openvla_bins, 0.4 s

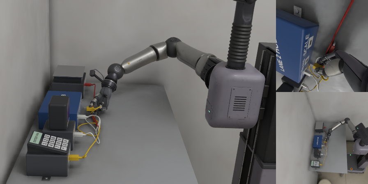R -185 64 1517, -46 36 -81, 1 92 40, 8, tips 12 28 105, 20 48 106, 5 50 106, -8 36 47. Base. Camera 649, 6 -93 -35

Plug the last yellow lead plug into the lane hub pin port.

127 128 128 127 128 127 0 128 132 126 128 126 128 128 126 128 128 128 128 128 128 128
